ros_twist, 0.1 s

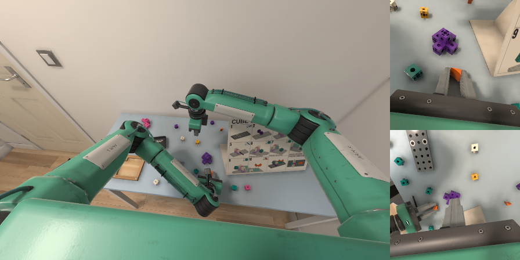R 542 46 970, 0 1 -100, 100 -7 0, 0. L 426 -39 795, 80 -9 -60, -12 -99 -1, 20. Base. Head 6 50. Camera 131 9 1487, 64 7 -77, 11 -99 0

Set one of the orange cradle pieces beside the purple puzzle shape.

right_twist: {linear: {x: 0.000, y: 0.000, z: 0.000}, angular: {x: 0.00, y: 0.00, z: 0.00}}
right_gripper: {position: 0.000}
left_twist: {linear: {x: -0.028, y: 0.000, z: 0.030}, angular: {x: 0.00, y: 0.00, z: 0.00}}
left_gripper: {position: 0.034}
cmd_vel: {linear: {x: 0.000, y: 0.000}, angular: {z: 0.00}}
head: {pan: 0.00, tilt: 0.00}
